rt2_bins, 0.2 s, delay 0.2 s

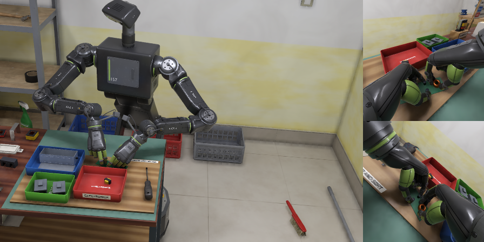R 478 43 27, -6 10 -99, 91 42 -1, 15, tips 14 32 124, 23 61 125, 6 64 125, -10 43 56, -22 42 51. L 484 82 25, -5 -58 -81, -99 11 -1, 16, tips 16 -26 124, 14 -70 125, 7 -43 68, -9 -40 60, -21 -40 55. Base. Camera 1926 640 1165, -85 -15 -51, -22 97 7

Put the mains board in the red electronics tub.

0 128 128 133 128 128 128 255 128 128 128 128 128 128 128 128 128 128 128 128 128 128 128 128 128 128 128 128 128 253 127 128 128 128 128 128 128 128 127 127 127 128 128 128 127 128 128 128
